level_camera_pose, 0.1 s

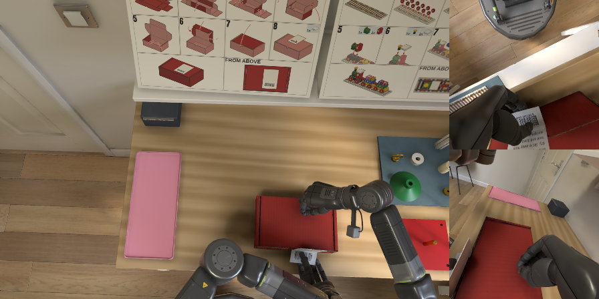R 236 1072 185, -12 97 -20, -90 -2 43, 0, tips 15 48 122, 21 56 126, 4 48 124, -12 47 119, -28 53 109. L 219 1123 60, -18 35 92, -7 -94 34, 12, tips 15 -35 124, 21 -61 125, 4 -64 125, -13 -62 122, -27 -65 109. Base. Camera 1163, -1 94 33, 100 1 0
R559768296488597480410498543000t500500500i500500500m500500500r500500500l500500500 L555781265482535592493406534012t500500500i500500500m500500500r500500500l500500500 B500500500

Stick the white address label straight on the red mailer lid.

R560770292493599485405498530001t500498500i500497500m499501502r499504502 L555781265483534593494406533007t501496499i500502500m500498500
